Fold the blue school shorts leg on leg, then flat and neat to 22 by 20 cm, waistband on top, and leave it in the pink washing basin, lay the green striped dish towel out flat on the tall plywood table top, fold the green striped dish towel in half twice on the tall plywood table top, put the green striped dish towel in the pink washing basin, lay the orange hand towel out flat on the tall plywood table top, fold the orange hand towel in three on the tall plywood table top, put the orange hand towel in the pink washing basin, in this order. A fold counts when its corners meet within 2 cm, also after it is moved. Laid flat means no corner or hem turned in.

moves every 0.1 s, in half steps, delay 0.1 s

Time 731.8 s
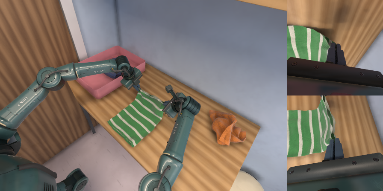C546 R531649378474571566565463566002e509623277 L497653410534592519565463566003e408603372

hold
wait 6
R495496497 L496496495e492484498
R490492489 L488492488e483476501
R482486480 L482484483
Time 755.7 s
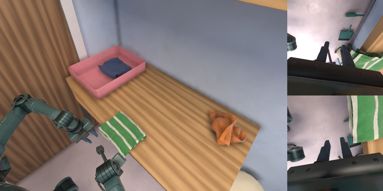C546 R472687318500588547565465567037e508639225 L438686351539591511566464566037e349651378

R507490509531496479511 L505486510519504469510
R508488510531496479500e502506473 L505486510519504469500
R507488511530496481511 L507486511520504470512
R509488512530496481500 L510488511520504470500
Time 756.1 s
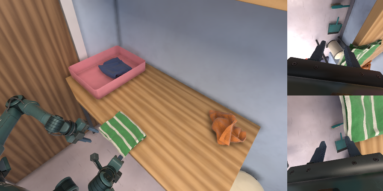C546 R473685319511575565556441558057e508641220 L439683353559578522557441558056e341653378

R510488515529496478512 L513488513522506471513e467510497
R513488517529496478500 L515486514522506471500
R515488518527496479507 L515486514521506473506
R514488515522498483500 L513490510518504478500e483530494
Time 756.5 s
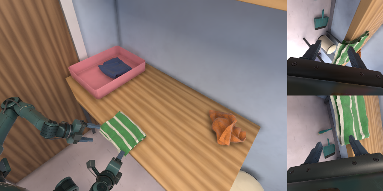C546 R475682323519557580544422545077e508646217 L442680356575560530544422545077e335656377

R510492511516498489500 L509494508512502484500e490530494
R506496506509498493500 Le492518498
L502498501502500497500
hold
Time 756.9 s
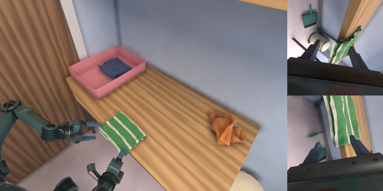C546 R477681324522548585537415538078e508648217 L443679357580550533537415538078e334661376

hold
R501500503 L503502502
R504500505 L506502506e505510499
R508500507 L509500508e508516498
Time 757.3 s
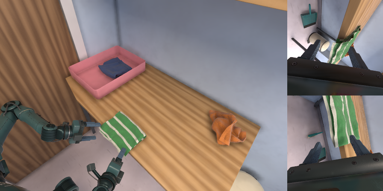C546 R477681325522547585537415538078e508648217 L444679357580549533537415538078e334661376

R510500511500500500497 L514500508502500501497e512516500
R510500511 L515500509e513510501
R510502511 L515500509e512514500
R509500508 L513500510
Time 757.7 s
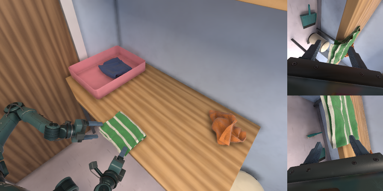C546 R479681327522548585537415538075e509648218 L446679359580550533537415537075e337664376

R509500508 L512500507
R508500507 L509500505
R506500506 L509498505499500502497
R504498505500500500497 L506498506
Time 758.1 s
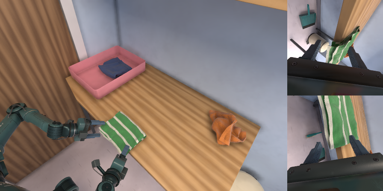C546 R481681329522548585537415538075e509648218 L449679361580550533537415538074e339665376

R504498505500500500495 L505498503
R502498504
R502498501500500500494 L502496501500500500492
R502492501 L502492501
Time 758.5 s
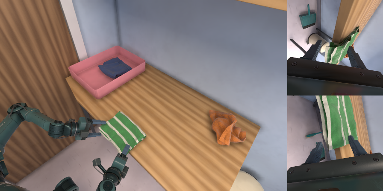C546 R482681329522548585537415538066e509648218 L450679361580550533538416538068e339665376

R500488500500502500493 L500488500500500500493
R498488499 L498488499
R497490498500500500493 L497488498501500498493
R496492495 L494492494
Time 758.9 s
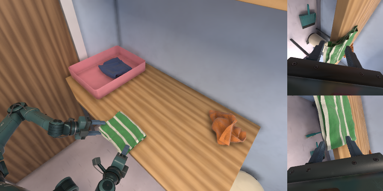C546 R482679329523548585538415538053e509647219 L449677361580550533538415538053e339664376

R493492491500500500491 L492494493500500500491
R493492491 L492494493
R492492493500500500490 L493492491500500500490
R494494494 L493492491
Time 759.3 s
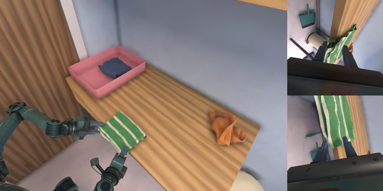C546 R481677328522548585537415538037e508646218 L448675360580550533537415538037e339663376

R494494494500500500496 L494494494500500500496
R496494495 L495496497
R498494496 L497496498
hold
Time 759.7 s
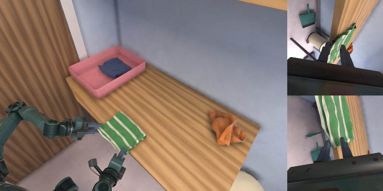C546 R479676327522548585537415538029e508645217 L447674359580550533537415538029e339663376

R500500500
L500500500
hold
R500500500500500500495 L500500500500500500495
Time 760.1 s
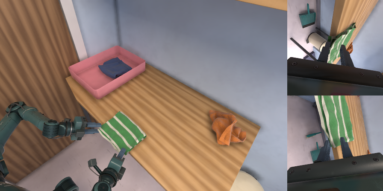C546 R479675327522548585537415538029e508645217 L447674359580550533537415538029e339663376

hold
R499500502500500500495 L501500498500500500495
R499502502
R499502502500498500495 L500500500500500500495
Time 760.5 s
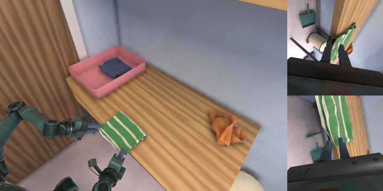C546 R479675327522548585537415538019e508645218 L447674358580550533537415538019e339663377

hold
hold
hold
R500502500500500500496 L500500500498500499496
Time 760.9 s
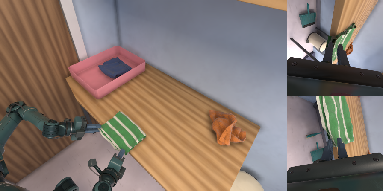C546 R479676327522548585537415538014e508645217 L447674358580550533537415538014e339663377

hold
R500502500500500500497 L500502500
hold
R500502500500500500504
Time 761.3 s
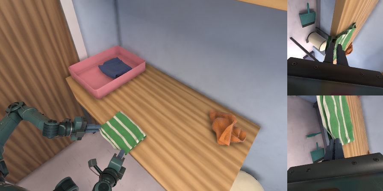C546 R479676327522548585537415538004e508646217 L447674358580550533537415538010e339663376

hold
L500500500500500500503
L500500500500500500503
L500500500500500500497
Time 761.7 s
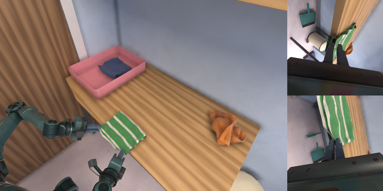C546 R479676327522548585537415538005e508646217 L447674358580550533537415538013e338663376

hold
hold
L500500500500500500497
hold
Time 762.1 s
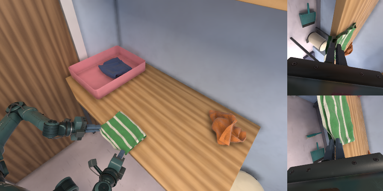C546 R479676327522548585537415538005e508646217 L447674358580550533537415538003e338663376

L500500500500500500505
hold
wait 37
R499500502500500500495 L500502500500500500495
hold
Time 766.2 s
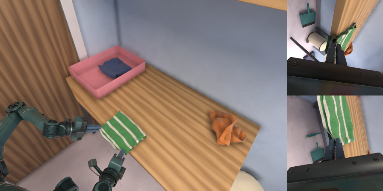C546 R479676327522548585537415538005e508646217 L447674358580550533537415538005e338663376

R498500499
Re499494502
hold
hold
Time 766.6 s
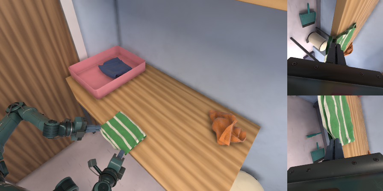C546 R479676327522547585537415538003e508645218 L447674358580550533537415538003e338662376

hold
hold
hold
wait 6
R503490502496500502500 L502490501498500503500
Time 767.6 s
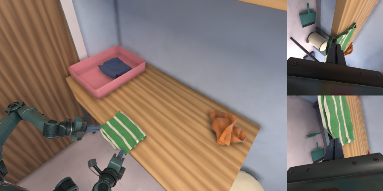C546 R479676327522548585537415538003e508645218 L447674358580550533537415538003e338662376

R505478503492500505500 L504480505494500506500
R509464508489500510500 L508466510491500511500
R513456510486502512500 L512458512487500513500
R515452514485500514500 L515452514486500515500
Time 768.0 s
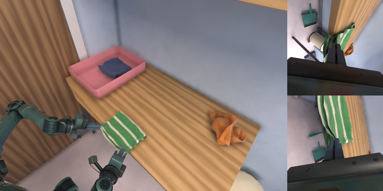C546 R481671328519553582542420543003e508639219 L448669360577556530542420542003e342658377

R516452516485500514500 L518454517485500514500
R518454520485500514500 L521454520485500514500
R520454521485500514500 L522456522485500514500
R522458525484500516500 L525456524486500515500
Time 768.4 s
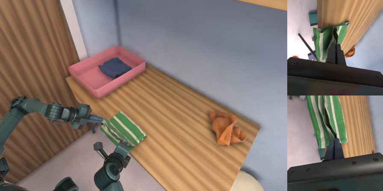C546 R484660332513564576549429551003e507631222 L452659363571567523550430551003e351651378

R524460526485500514500 L526460527486500515500
R522468522488500512500 L523468523488498512500
R516478516492500509500 L518478517491498507500
R508490510 L508488510
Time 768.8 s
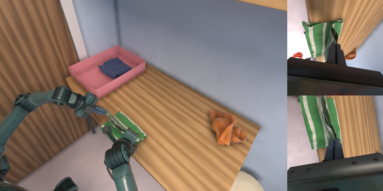C546 R489653337507572569556440557003e506628229 L457651368564575516556440557002e359646378

L501496505499500502500
hold
hold
hold
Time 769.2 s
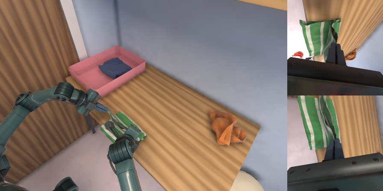C546 R490652338506573569556441558003e505628229 L457650369563576516557441557002e360646378

hold
B501500500
B509500500
B523500500
B539500500
B550500500
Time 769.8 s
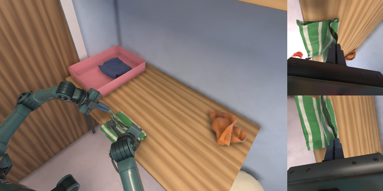C546 R494652342506572569556441557003e511628235 L461650373563576516557441557002e365646384

L502502501 B556500500
B555500500
B549500500
B537500500
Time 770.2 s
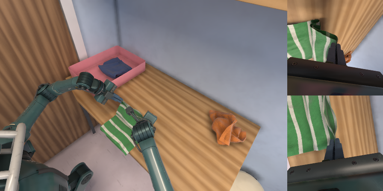C546 R510652358506573568557441558003e527628251 L478651390563576516557441558002e382646400

B521500500
hold
hold
hold
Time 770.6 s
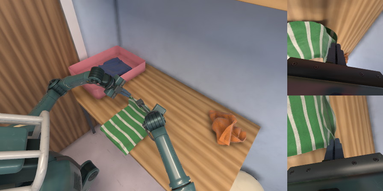C546 R515652364506573569557441558003e531628255 L483650395563576516557441557002e385646404

hold
hold
hold
hold
R504506505496500502500 L504506505498500503500
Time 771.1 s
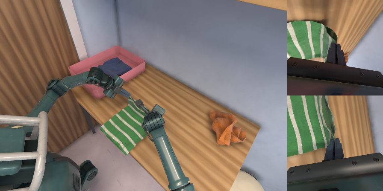C546 R515652364506573569557441558003e531628255 L483650395563576516557441557002e385646404

R510512511491500507500 L510512511495498509500
R518522520487502511500 L519522519491498515500
R525528524482502515500 L522528525489496519500
R526532527479502515500 L525532529485496521500
